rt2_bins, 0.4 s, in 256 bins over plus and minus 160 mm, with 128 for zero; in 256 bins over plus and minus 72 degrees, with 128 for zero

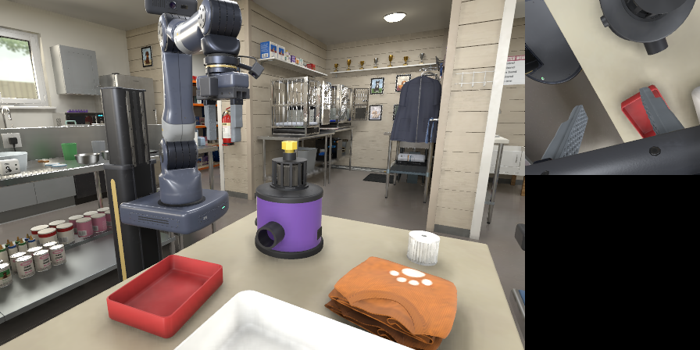R 388 -260 259, -1 0 -100, 95 -31 -1, 64. Base. Camera 690 -787 299, -37 91 -21, 93 37 -1

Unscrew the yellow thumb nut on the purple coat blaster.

0 194 165 140 128 128 60 106 128 128 128
